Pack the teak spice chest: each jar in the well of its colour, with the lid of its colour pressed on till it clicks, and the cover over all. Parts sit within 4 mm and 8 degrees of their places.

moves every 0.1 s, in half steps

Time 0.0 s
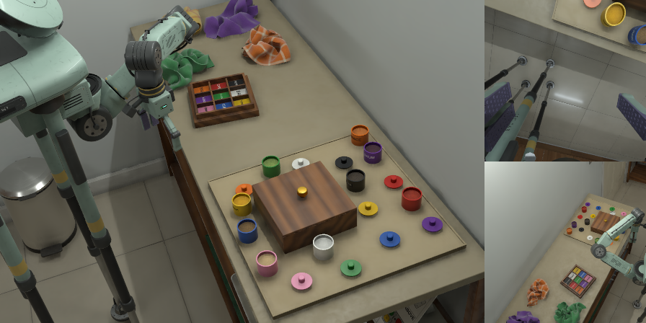C541 R425754574500600500560500420120e433724659

hold
B502500495
B506499482
B511499465
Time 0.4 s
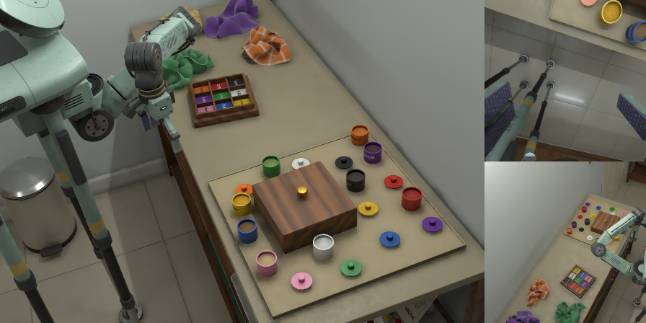C541 R426754571500600500557500418120e436724657

B515498451
B518498442
B519497437
B519497439
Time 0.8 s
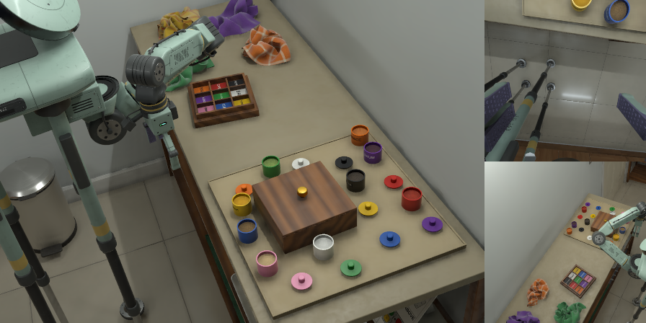C541 R428754556500600500542500409120e452724640

B517498446
B513499458
B507499475
B502499491
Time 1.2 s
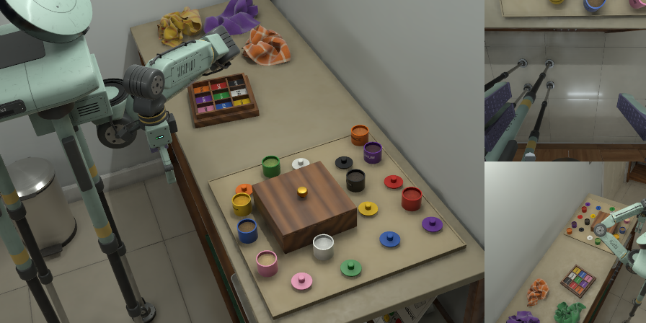C541 R428754547500600500532500405120e462723625

hold
hold
hold
hold
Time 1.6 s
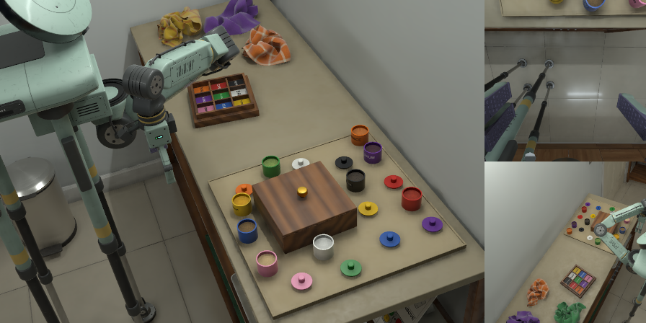C541 R428754547500600500532500405120e462724625

R511510506500500500460
R526524514500500500460
R549544524500500500460
R566558533500500500460
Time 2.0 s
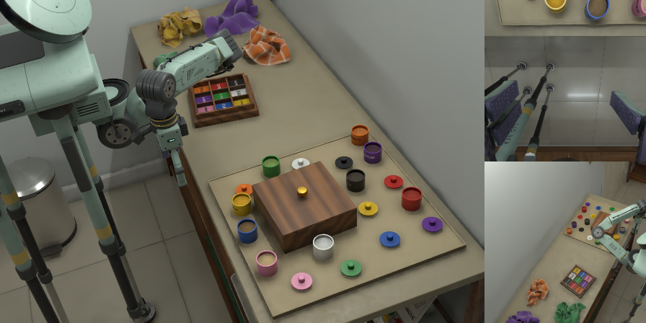C541 R436761550500600500532500405104e464729629

R573566538500500500460
R575566538e493534570
R573564538e485524569
R573564538e482520562
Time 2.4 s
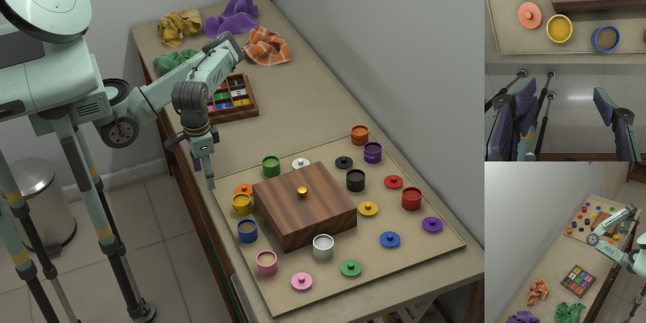C541 R452776559500600500532500405068e464738643

R573570536e481518558
R567570535e487528546
R558572529e494540536
R549574524
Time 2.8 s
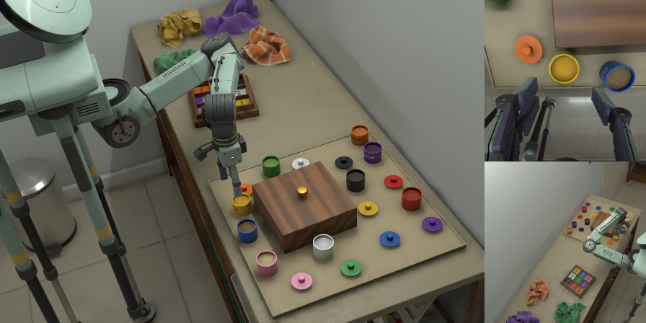C541 R466792566499600500532500405068e462745654

R526556512
R509538505
R500518500
hold
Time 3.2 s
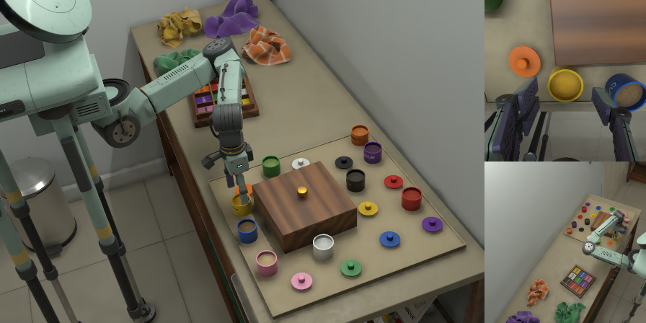C541 R468799567500600500532500405068e462751656

hold
hold
R502512500
R502524500
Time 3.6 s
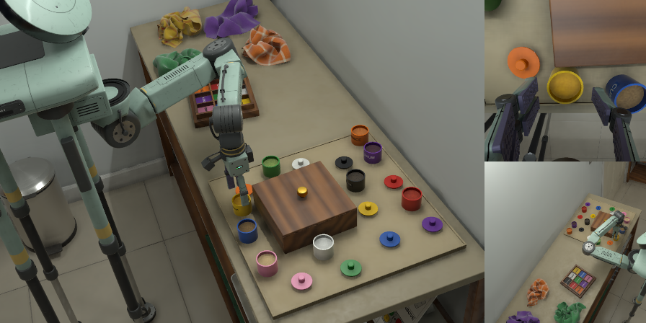C541 R469801567500600500532500405068e462751656

R500534500
R498538500
R500526500
R500514500
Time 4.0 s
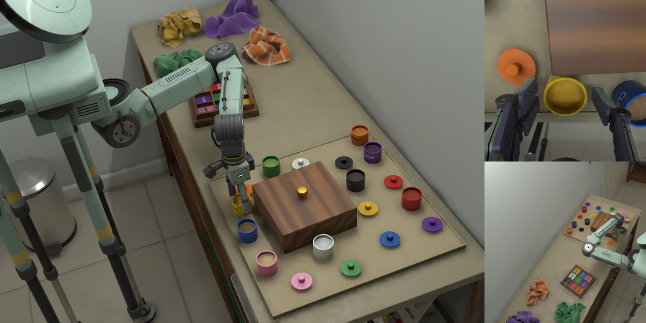C541 R469807567500600500532500405068e462755657

R500506500
hold
hold
hold
R500500500500500500460
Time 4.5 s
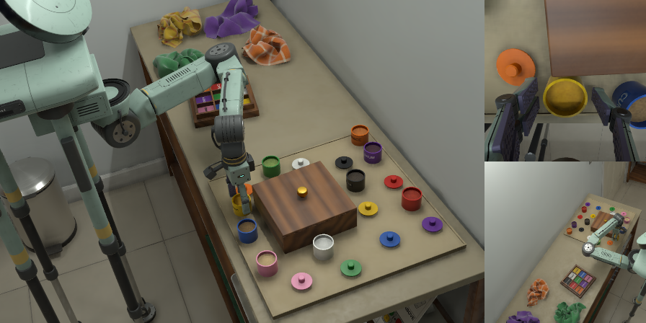C541 R469808567500600500532500405068e462755657

R500500500500500500460
R500500500500500500460
R500500500500500500460
R500500500500500500460
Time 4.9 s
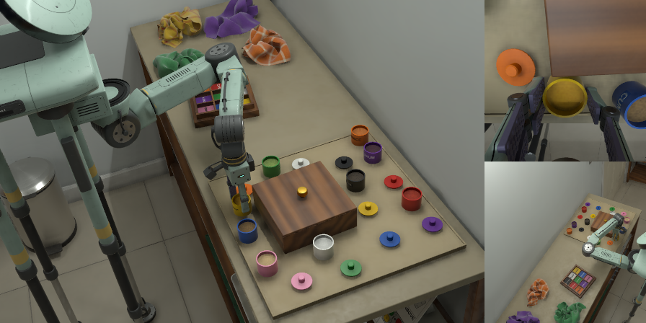C541 R469808567500600500532500405051e462755657

R500500500500500500490
R500500500500500500490
R500500500500500500490
R500490500
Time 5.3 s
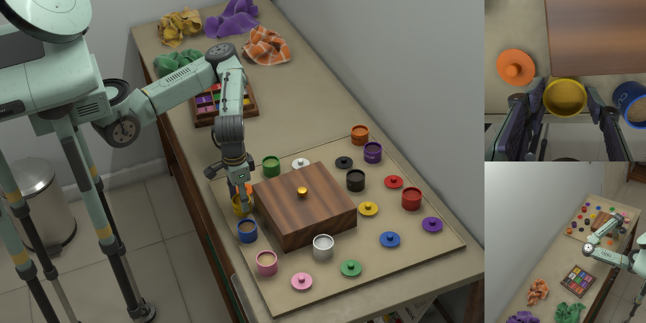C541 R469808567500600500532500405051e462755657

R500474500
R500448500e497470493
R500420498e495456493
R500408510500498500500e488452500
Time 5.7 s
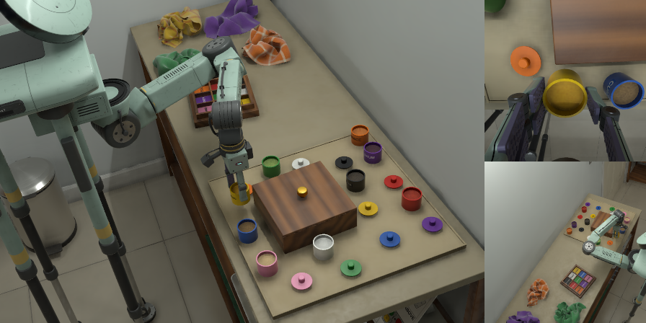C541 R469797567500600500532500405051e461750656

R501408533500496500500
R501430559500492502500e457456544
R501456583502486502500e434456571
R500476601502484500500e427480582
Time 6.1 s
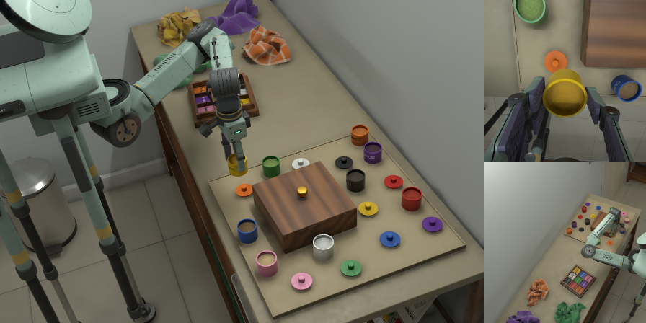C541 R469781582500600500539500408051e452740666

R500492605500484500500e427506582
R500500605500484500500e413494578
R500502603502484500500e410492569
R500502605502484500500e415510562
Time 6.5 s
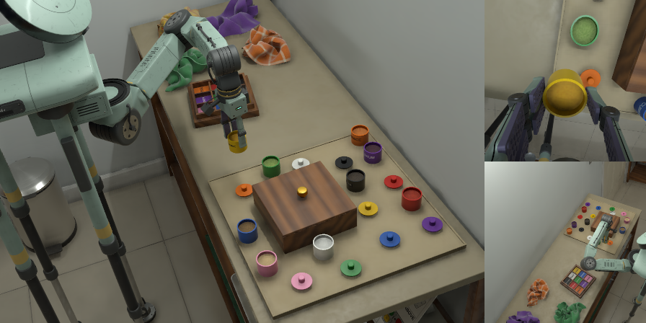C541 R469781605500600499550499413051e434740683

R500504605502484500500e410506555
R501504608502484500500e402490545
R500502605502484500500e411502539
R500502605502484500500e410498531
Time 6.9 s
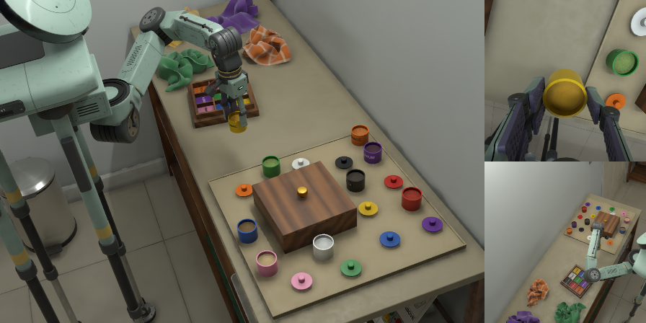C541 R469781628500600500560500420051e413741694

R502504604500484500500e412486521
R502502606500482500500e420498518
R500502603502484500500e437514516
R500504605502484500500e442512511
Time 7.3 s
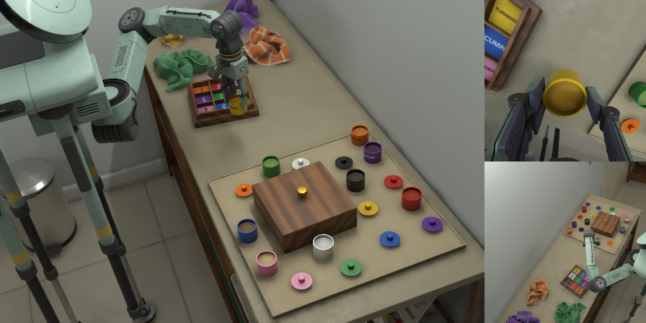C541 R469782651500600500570500428051e396742698

R501504608502484500500e439486501
R500504605502484500500e448484498
R500506603502484500500e459500502
R501516595500484498500e471518506
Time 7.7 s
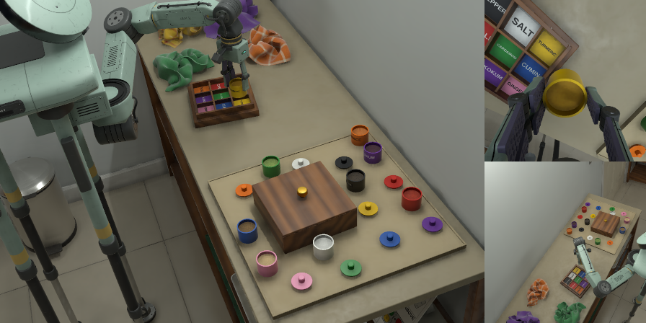C541 R469784674500600499578500437051e385741699

R501530587500486500500e477522506
R500536565502490500500
R502534529
R501524504
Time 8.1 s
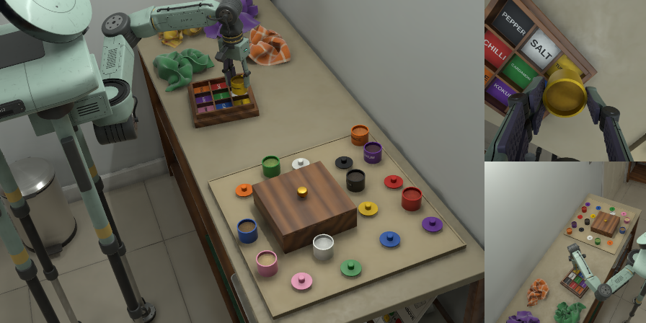C541 R469791685500600500582500442051e381745700

hold
R500502500
hold
hold
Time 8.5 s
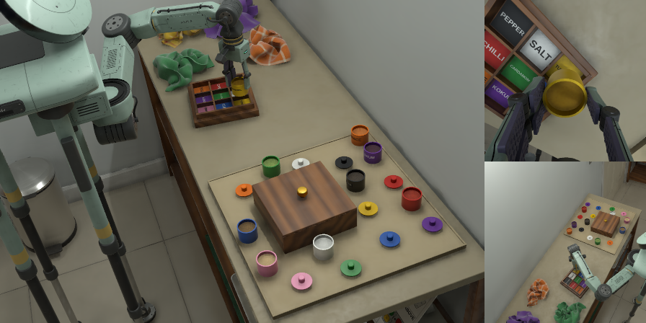C541 R469792685500600500582500442051e381746700

R500516502
R501536504
R501550504
R500554502e493526505
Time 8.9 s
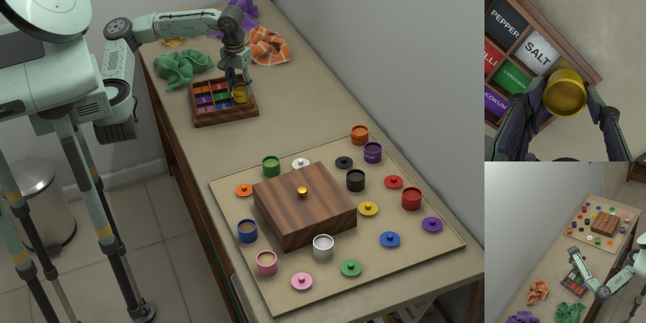C541 R469800686500600500581500442051e381750701

R500542502e493516503
R500522500
hold
hold
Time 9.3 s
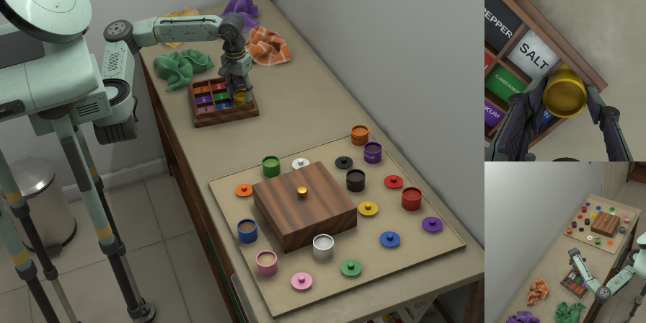C541 R469804686500600500581500442051e380752702

R500500500
hold
R500500500500500500512
hold
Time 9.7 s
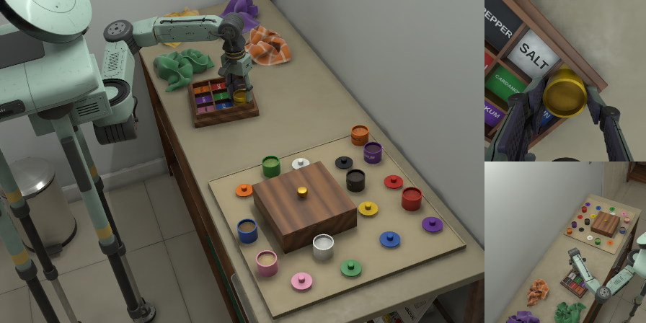C541 R469804686500600500581500442053e380753702

hold
hold
hold
hold
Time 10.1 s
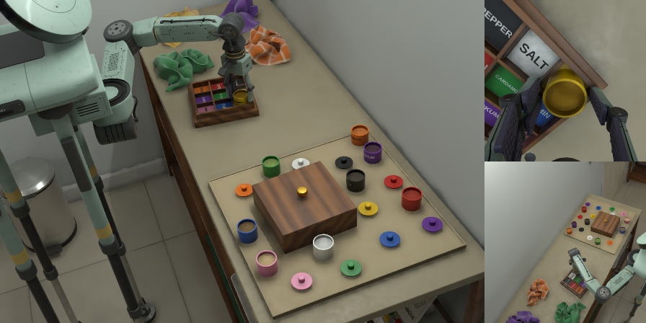C541 R469804686500600500581500442063e380753702

R500482500500500500506
R501462494500498500500
R509444467500494500500
R519438440500492500500e534458491
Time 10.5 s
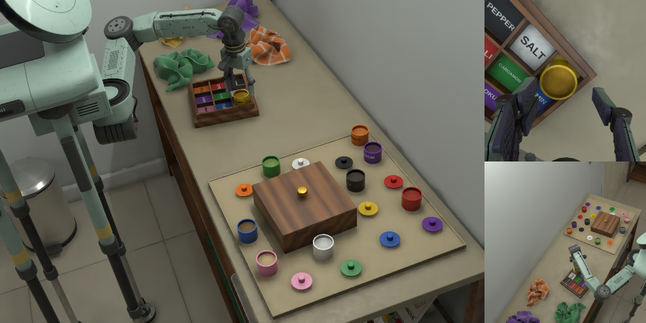C541 R470795681500600500583500445069e382749701

R527452417500488500500e546456489
R532470402500486500500e559462487
R532486398500484500500e563470486
R532492398498484500500e565474484
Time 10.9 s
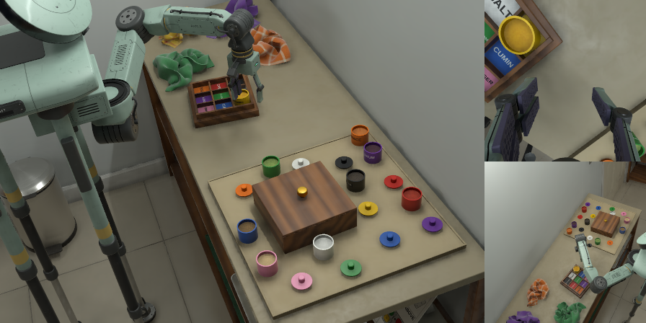C541 R477789660500600501589500454069e394740698

R532494398498486500500e568474480
R533496394500484500500e575472473
R532498396500484500500e577480472
R534496396498484500500e589508473
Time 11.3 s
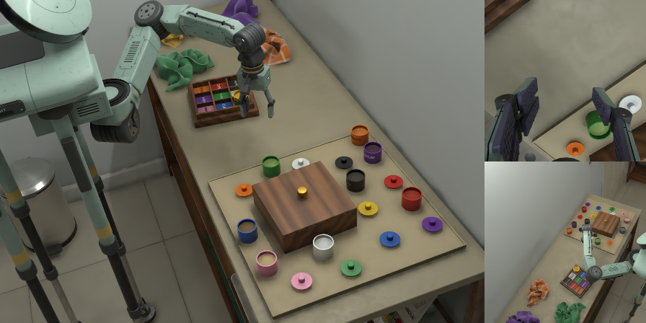C541 R484788637500600501594501465069e411734692

R532494396498484500500
R533496394498486500500
R533496394500486498500e585498450
R533494394500484498500e589512447
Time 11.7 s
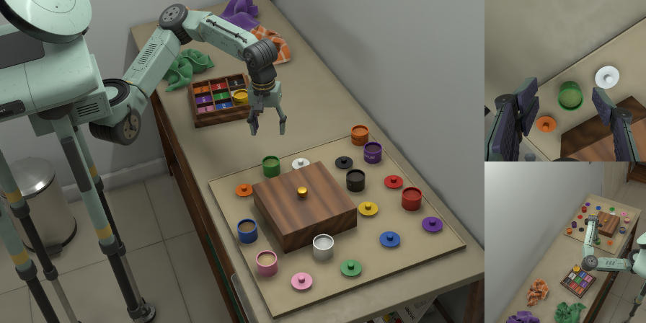C541 R491787613500600501597500476069e431735683

R534494398498484500500e580502440
R534496396498484500500
R532496396500484498500
R532496396500486498500
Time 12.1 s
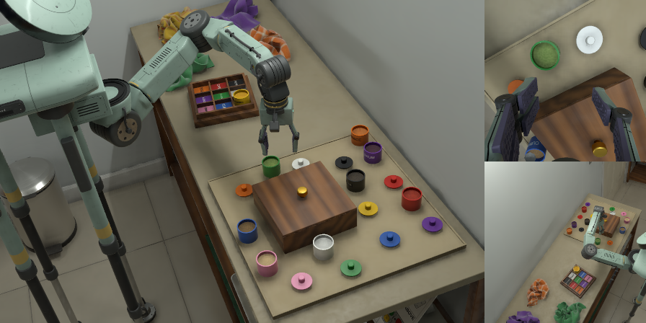C541 R499786591500600501599501489069e448734667

R532496396498486498500e556488416
R535496394498484498500e550488411
R535494394498484498500e547492406
R533494394498484500500e543496404
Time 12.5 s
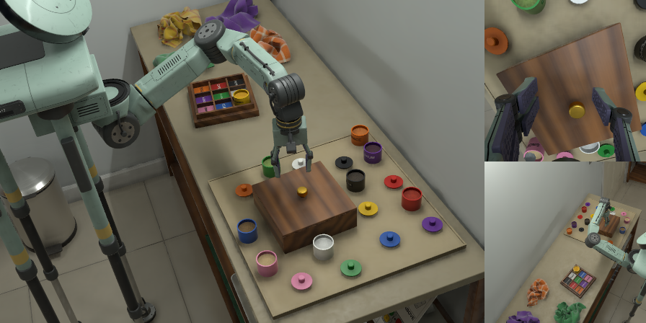C541 R506785567499600500600501500069e460732647

R532496398498484500500e537500403
R534496396500484498500e530504399
R534498398500486498500e525508395
R535500394498486498500e522512386
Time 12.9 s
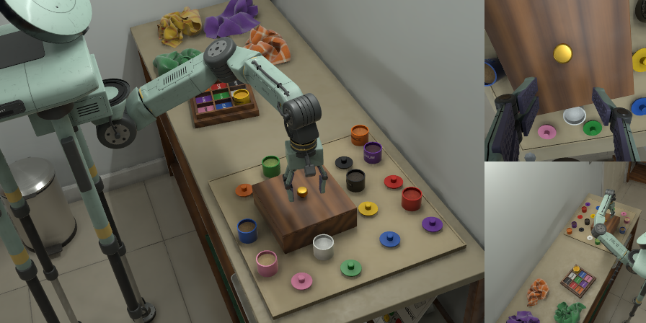C541 R513784544499600501599501512069e467732624

R534508398498484498500e513518391
R532522402498484498500e509526390
R526548423500488498500
R520566450501494496500
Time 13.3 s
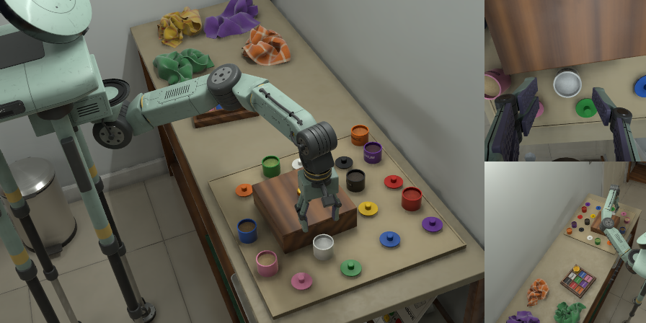C541 R518789526499600501598501522069e469738600

R512562476
R505542495498500498500
R502520502
R502506502
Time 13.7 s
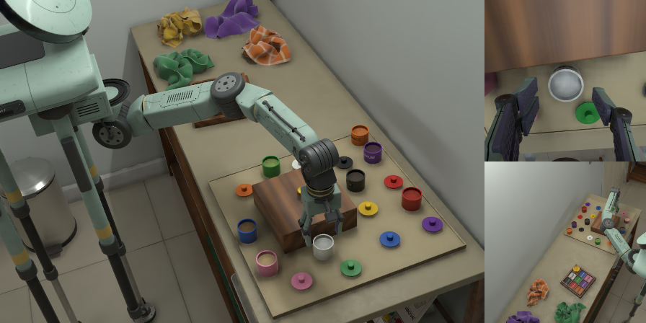C541 R520799523500600500597500523069e470744598

hold
hold
R500514502
R500526502
R500536502e503508505
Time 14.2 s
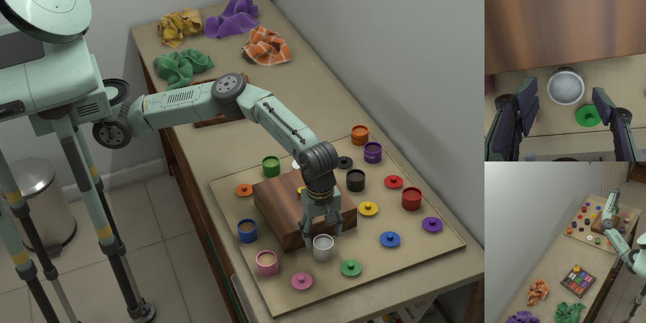C541 R520802523500600500597500523069e471745599

R500538500
R500528500
R502516500
R500506500
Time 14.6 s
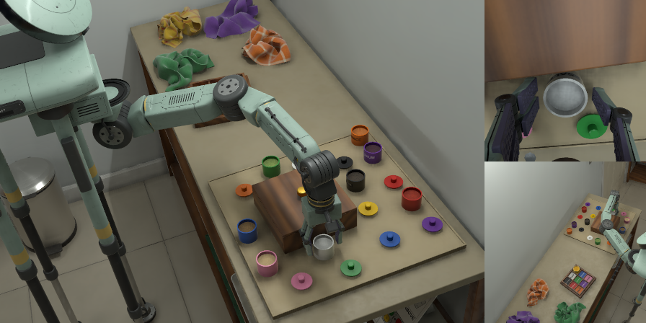C541 R520808523500600500597500523069e471747599

hold
R500500500
hold
R500500500500500500460
R500500500500500500460
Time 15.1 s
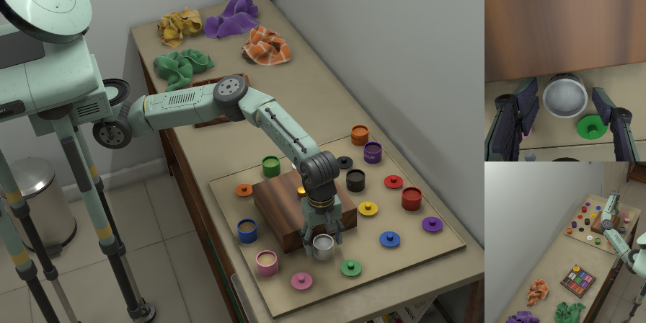C541 R520808523500600500597500523069e471747599

R500500500500500500460
R500500500500500500460
R500500500500500500460
R500500500500500500490
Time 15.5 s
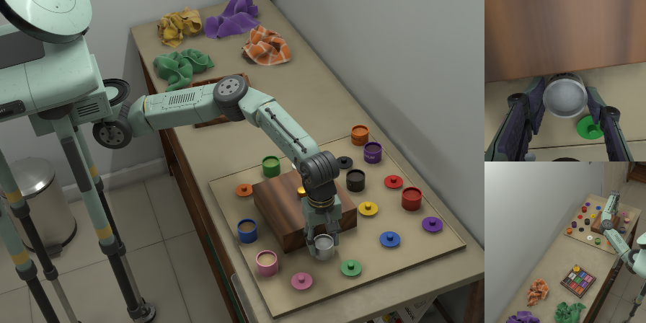C541 R520808523500600500597500523051e471747599

R500500500500500500490
R500500500500500500490
R500498500
R500482500
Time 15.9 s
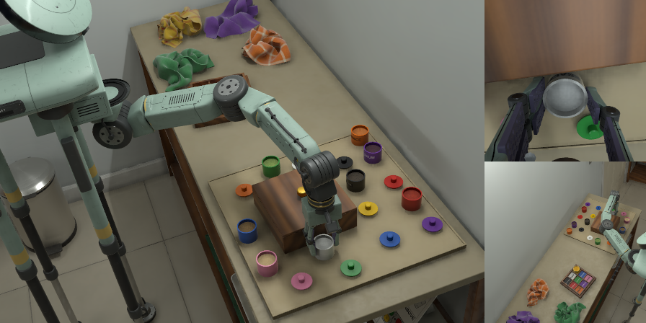C541 R520808523500600500597500523051e471747599

R500458500
R500426500
R499402504e485456490
R493402519500502500500e485448508
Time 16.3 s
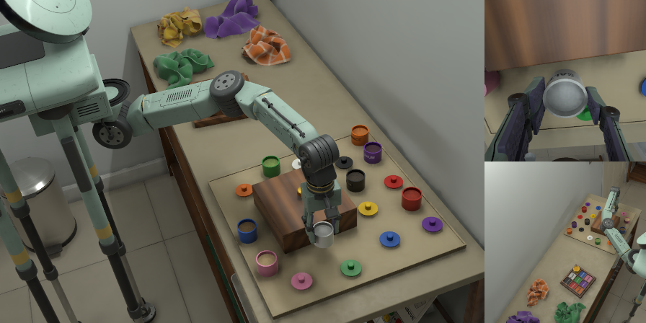C541 R520794523500600500597500523051e470741598

R488408541500504500500
R479438572500508500500
R473464595500514502500
R469486605502514502500e489478610
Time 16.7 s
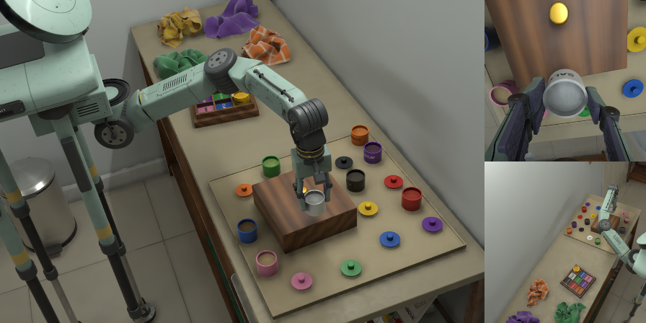C541 R516779537501600499599499517051e468732613

R467496608502514502500e480480612
R467502608502514502500e475486609
R469504607500516502500e469492605
R467506606500516502500
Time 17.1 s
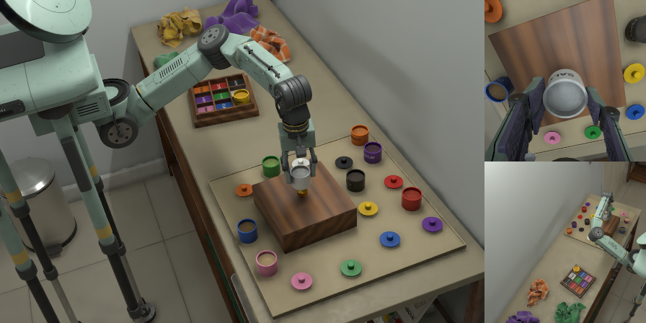C541 R509779561501600500600499506051e462729638

R467504610502514502500
R467504608502514502500
R469506605500514502500e450506589
R469506608500516502500e442506588
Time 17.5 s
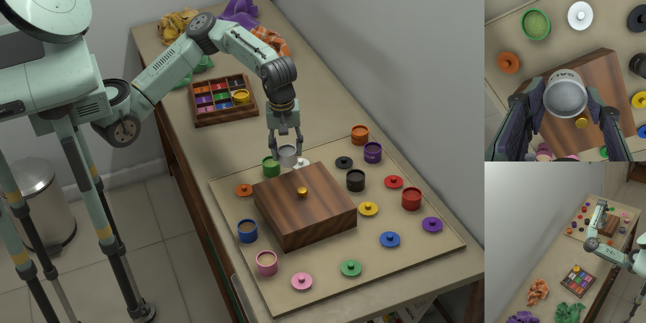C541 R502780584501600500600499495051e452730659

R467504610502516502500
R467504608502514502500
R469504608500514502500
R469504607500514502500e431520566
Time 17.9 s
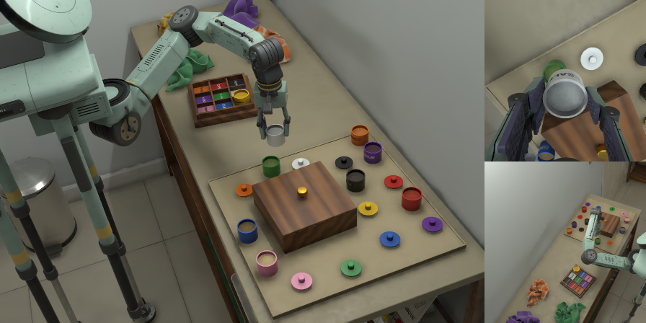C541 R495780608501600500599499483051e438734677

R467504608502516502500e426518561
R467504608502516500500e424522557
R469504605500514500500e425526551
R469504605500514502500e426526543
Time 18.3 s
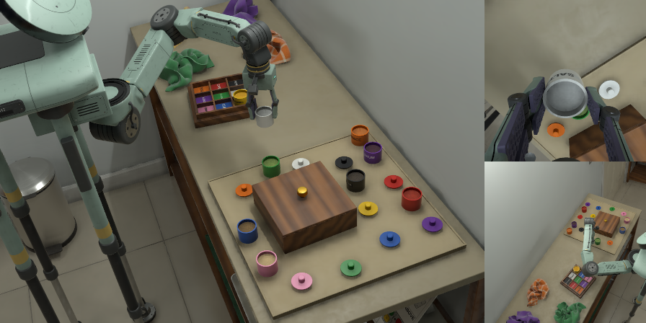C541 R487781631501600500596499472051e421739690

R467502606502514502500e423524539
R467502606502514500500e415498527
R469504607502514500500e416494521
R469504607500514500500e426510519
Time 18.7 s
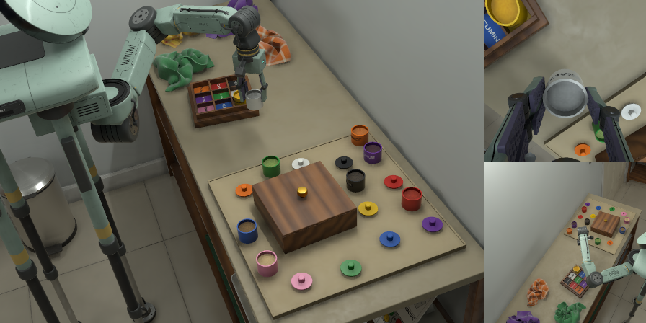C541 R480782654500600500592500462051e403741697

R469504608500514500500e429506513
R467502606502514500500e430492505
R467502606502514500500e437498504
R469506605500516500500e448514506
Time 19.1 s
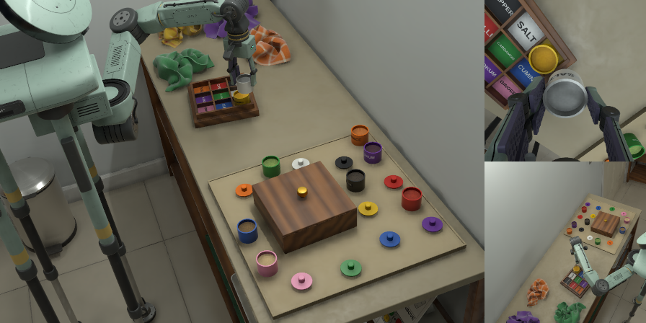C541 R474783675500600500588500453051e388742699

R470512603500514500500e451508502
R471522597502512500500e456496497
R475530581502512500500e468502499
R486536550
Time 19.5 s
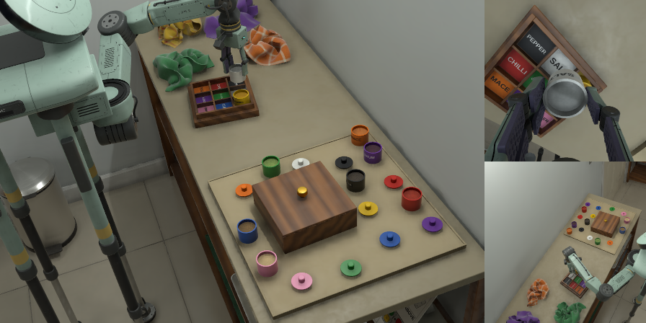C541 R467787699500600499582500443051e378744699

R495534517502502500500
R500520502
hold
hold
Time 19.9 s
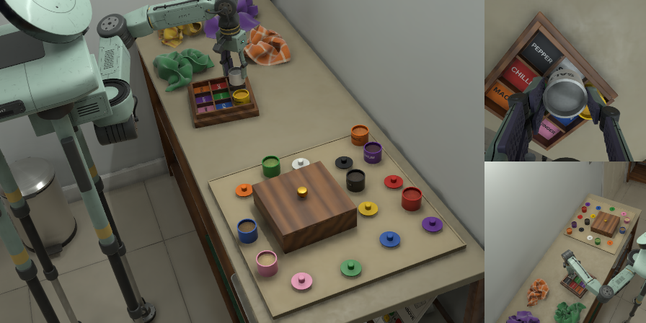C541 R466792701500600500582500442051e377746700

R501516496
R501534496
R500548498
R500552498e491524505
